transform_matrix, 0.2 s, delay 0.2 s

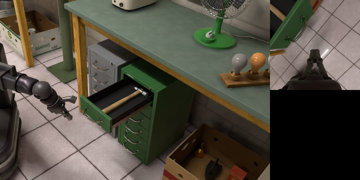R 384 576 97, 1 51 -86, 96 -25 -14, 0. Camera 1337 594 1005, -75 22 -62, 22 97 7
matrix: 0.285 0.959 0.006 0.384 0.826 -0.248 0.507 0.576 0.487 -0.139 -0.862 0.097; gripper: 0.000

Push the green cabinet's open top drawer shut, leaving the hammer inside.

matrix: 0.285 0.959 0.006 0.384 0.818 -0.246 0.521 0.575 0.501 -0.143 -0.854 0.050
